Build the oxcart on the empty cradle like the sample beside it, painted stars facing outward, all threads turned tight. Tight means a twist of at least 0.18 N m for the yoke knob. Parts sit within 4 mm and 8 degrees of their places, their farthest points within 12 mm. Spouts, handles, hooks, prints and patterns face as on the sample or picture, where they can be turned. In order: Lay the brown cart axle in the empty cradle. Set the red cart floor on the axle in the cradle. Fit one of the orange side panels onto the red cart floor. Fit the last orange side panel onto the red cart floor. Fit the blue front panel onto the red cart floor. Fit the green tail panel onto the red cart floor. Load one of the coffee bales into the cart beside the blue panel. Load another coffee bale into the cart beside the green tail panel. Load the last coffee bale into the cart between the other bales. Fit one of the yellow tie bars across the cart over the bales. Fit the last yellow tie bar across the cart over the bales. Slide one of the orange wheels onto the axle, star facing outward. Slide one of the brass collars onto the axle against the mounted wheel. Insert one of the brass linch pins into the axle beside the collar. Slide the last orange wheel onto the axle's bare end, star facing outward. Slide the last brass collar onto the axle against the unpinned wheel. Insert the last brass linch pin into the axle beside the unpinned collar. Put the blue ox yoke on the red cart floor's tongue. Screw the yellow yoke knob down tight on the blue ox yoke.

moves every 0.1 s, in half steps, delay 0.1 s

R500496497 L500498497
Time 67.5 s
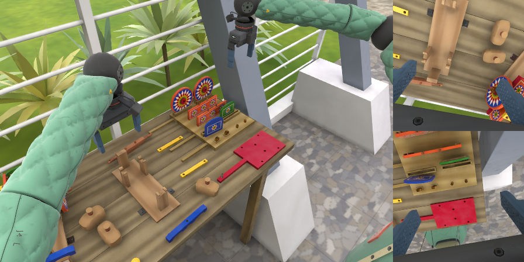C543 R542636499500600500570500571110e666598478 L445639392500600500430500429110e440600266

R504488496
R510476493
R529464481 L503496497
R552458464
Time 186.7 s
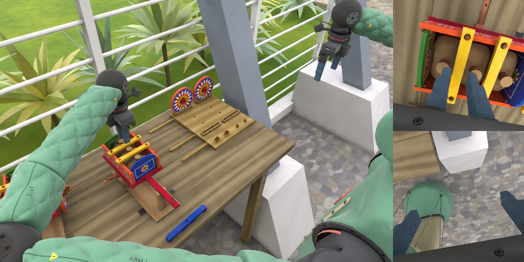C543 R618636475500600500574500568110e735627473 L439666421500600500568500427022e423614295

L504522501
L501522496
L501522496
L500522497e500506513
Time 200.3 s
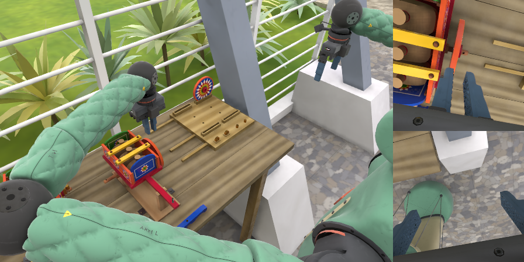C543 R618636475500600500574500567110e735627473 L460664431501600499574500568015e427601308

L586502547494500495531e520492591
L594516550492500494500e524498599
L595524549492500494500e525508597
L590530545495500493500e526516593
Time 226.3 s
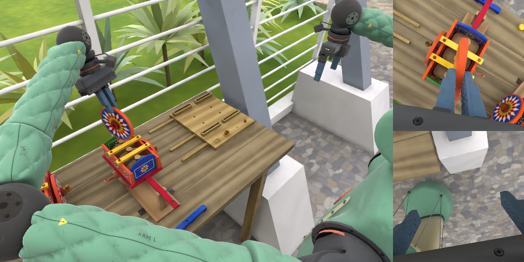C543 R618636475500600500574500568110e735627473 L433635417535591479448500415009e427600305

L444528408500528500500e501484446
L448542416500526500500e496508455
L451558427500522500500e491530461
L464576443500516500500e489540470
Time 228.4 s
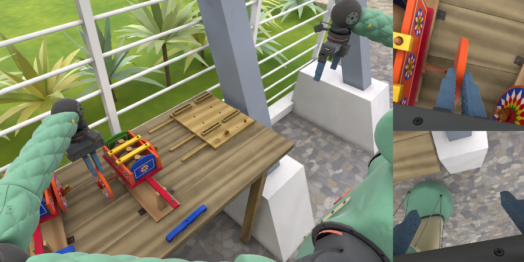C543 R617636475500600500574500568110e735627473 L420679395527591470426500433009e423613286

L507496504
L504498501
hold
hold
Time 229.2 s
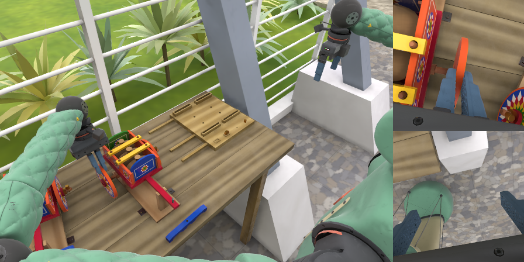C543 R617636475500600500574500568110e735627473 L422679397528591470426500433009e423613288

L515496513e501496527
L514496509e499502526
L507498504e500500518
L503498500500500500510e500502516
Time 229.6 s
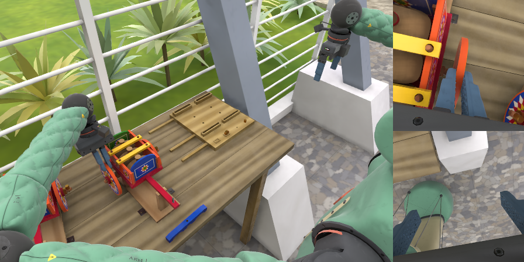C543 R618636475500600500574500568110e735627473 L425679400527591470426500433009e423612291

L500496497500500500506
hold
L500498497
hold
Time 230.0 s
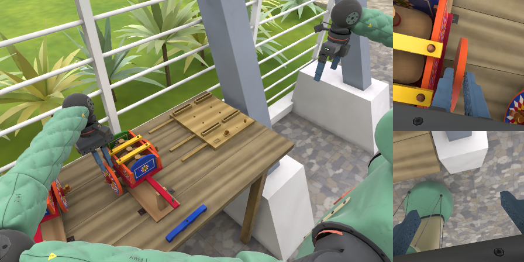C543 R618636475500600500574500568110e735627473 L425679400527591470426500433015e423611291

hold
hold
L500482497
L500464497
L501442496
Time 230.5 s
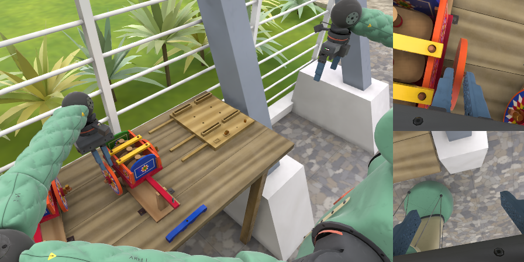C543 R617636475500600500574500568110e735627473 L425676400527591470426500433015e423611291

L504426498500498500500e506472508
L521432512503482503500
L541448529505466504500
L557472541505454507500
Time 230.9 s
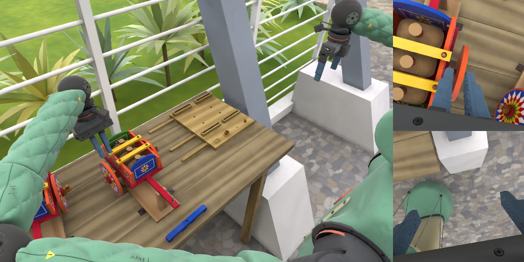C543 R618636475500600500574500568110e735627473 L429663402529592474433500426015e424605290

L567486548505444510531e504482517
L570496551507440511500e506480518
L570500551507440511500e506480521
L568506550504440511500e507480529
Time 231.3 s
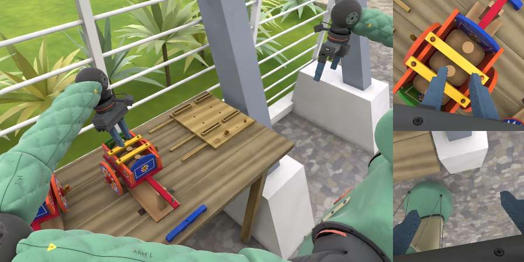C543 R617636475500600500574500568110e735627473 L443660413529595490469500405041e425601292

L567506548504440511500e509476536
L570508551501438511500e511472543
L568510550498438512500e513468553
L567512548498440512500e518464560
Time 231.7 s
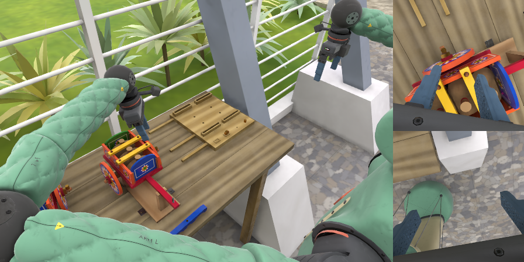C543 R618636475500600500574500568110e734627473 L458663425522598503515499401046e428595297

L568514547498440512500e523460569
L565514544497440510500e528458576
L565512544495440509500
L566514543492440509500
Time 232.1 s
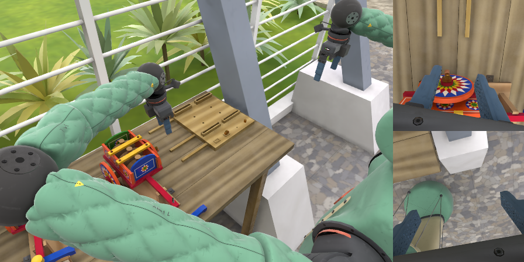C543 R618636475500600500574500568110e734627474 L473666436511599507557500418046e433585311

L568518544492440509500
L568518544491440508500e553460602
L569518542490438505500e558464604
L572518542490438505500e561472604
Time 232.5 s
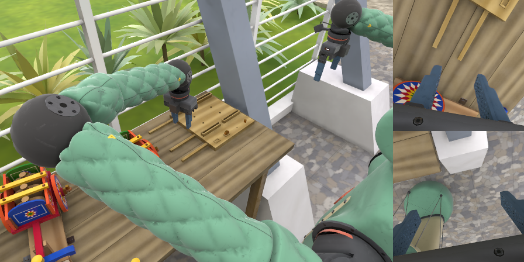C543 R617636475500600500574500568110e734627474 L488671446502600503588500452046e442575330

L567522538489440504500e561482601
L570522541489440504500
L569522542489440501500
L572526542488440498500
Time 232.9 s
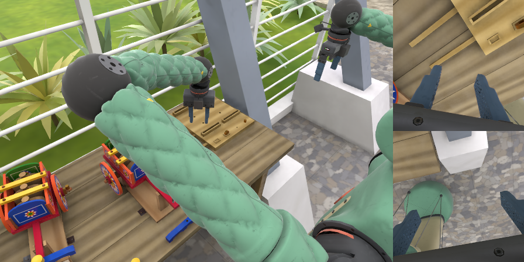C543 R618636475500600500574500568110e734627474 L503676456500600494600500496046e456568350

L572530542488440498500
L572532542490440497500e559518589
L572536542490442497500
L569540540491444495500
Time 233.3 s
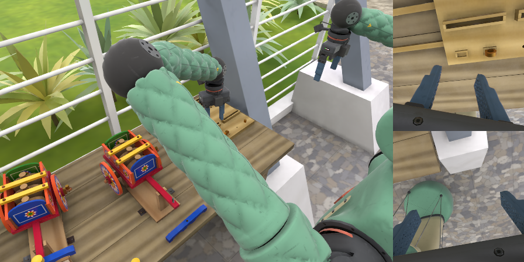C543 R618636475500600500574500568110e734627474 L519683466506599486591500541046e469569368

L561544533494450495500
L539538522495468496500
L518530510500484497500
L506514500501494498500
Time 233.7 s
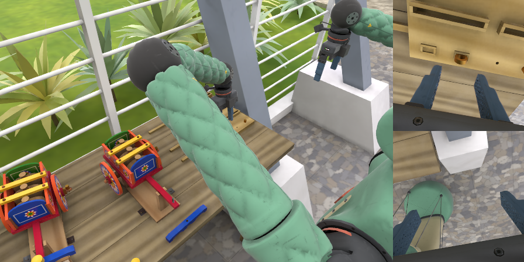C543 R618636475500600500574500568110e734626474 L530693473514598484574501567046e477575380

L503502497
hold
hold
L498504499
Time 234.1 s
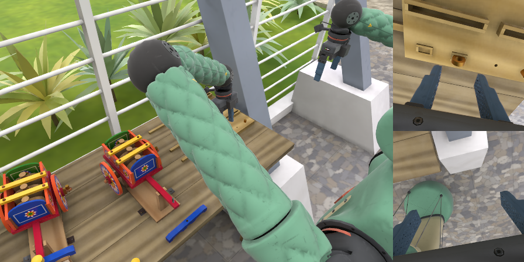C543 R618636475500600500574500568110e734626474 L531694473514598485573500568046e477576381

L498514499
L500528497
L500536497
L500534497
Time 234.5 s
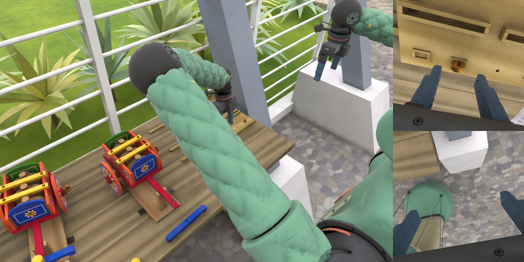C543 R618636475500600500574500568110e734626474 L531699473514598485573500568046e477578383

L500528497
L500520497
L500512497
L500506497
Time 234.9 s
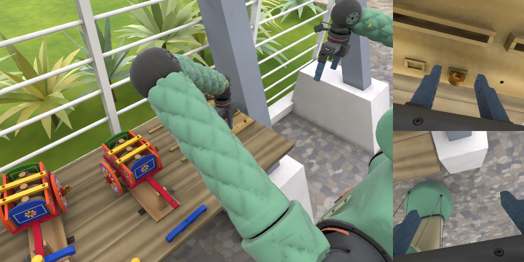C543 R618636475500600500574500568110e734626474 L531705473514598485573500568046e476582385

hold
hold
L500498497500500500460
L500498497500500500460
L500496497500500500460
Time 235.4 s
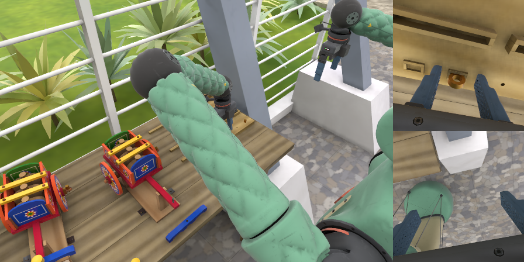C543 R618636475500600500574500568110e734626474 L531706473514598485573500568046e476583385

L500496497500500500464
hold
hold
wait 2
L500480497
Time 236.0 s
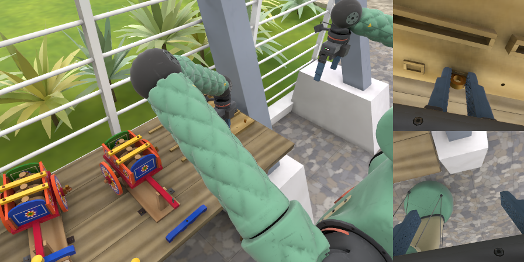C543 R618636475500600500574500568110e734626474 L531706473514598484573500568021e476583385

L497460495
L482440485500492500500e495472478
L462428471500484500500
L444426458500478500500
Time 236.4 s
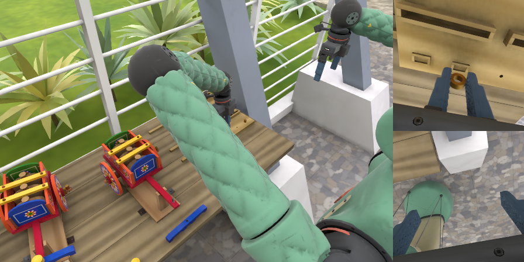C543 R618636475500600500574500568110e734626474 L529699472515598485572500570021e476578382

L433436449500474500500
L427446444500472500500
L426450442500472500500
L424454444500470500500e444498424
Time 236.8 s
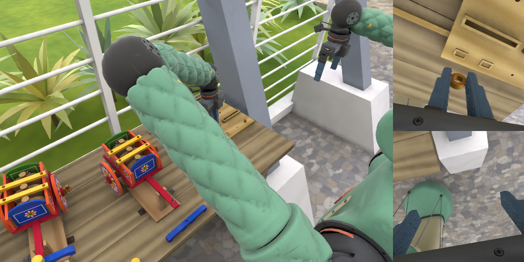C543 R617636475500600500574500568110e734626474 L515685462517598489557500582021e468567365

L423458443498470499500e438510422
L418460439498468499500e432522414
L420462440500468500500e432534414
L417466438500468500500e437534410
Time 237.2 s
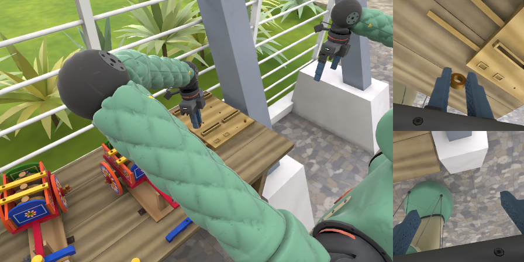C543 R618636475500600500574500568110e734627474 L498676450520598493537500593021e455566344

L420468440499470502500e455520420
L421468439499468502500e453530416
L421472439500468500500e457534414
L417476438500468500500e457544414
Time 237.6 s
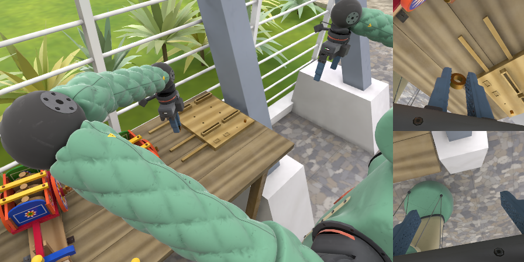C543 R618636475500600500574500568110e734627474 L480669436520598498512500599021e442571321

L414478438500466500500e466536416
L414482438500466500500e469540419
L415482436500468500500e472546421
L415486436500468500500
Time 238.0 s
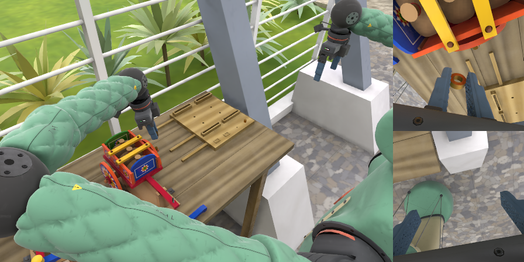C543 R617636475500600500574500568110e734627474 L461665423521598503487499599021e434579299

L415490439500466500500e484540429
L415494439500466500500e483550430
L415502436500468500500e487544434
L415508436500468500500e492538438
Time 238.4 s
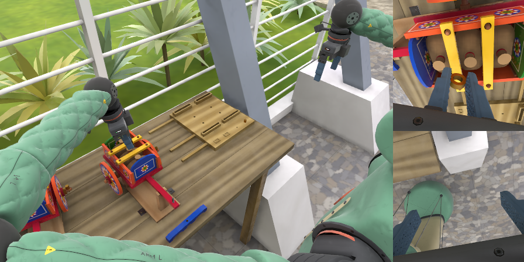C543 R618636475500600500574500568110e734627473 L442663410520598509462500593021e430588280

L417518438499468502500e490552444
L420534440499468502500e490556450
L429550448500472500500e494544461
L450566463500480500500e493540481
